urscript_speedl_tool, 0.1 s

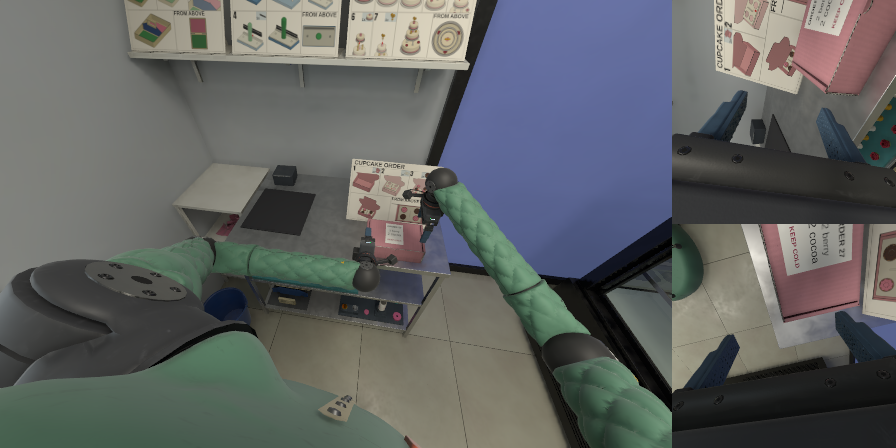R 316 617 577, 1 100 6, 16 -7 98, 110. L 114 658 544, 15 34 93, -6 94 -34, 80. Base. Head 30 46. Camera 840, 0 72 69, 100 0 0

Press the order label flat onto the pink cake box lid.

speedl(in_tool([0.000, 0.000, 0.000, 0.00, 0.00, 0.00]), a=5) # right
rq_move(0) # right
speedl(in_tool([0.000, 0.000, 0.000, 0.00, 0.00, 0.00]), a=5) # left
rq_move(70) # left
set_base([0.000, 0.000, 0.00])
set_head([0.00, 0.00])
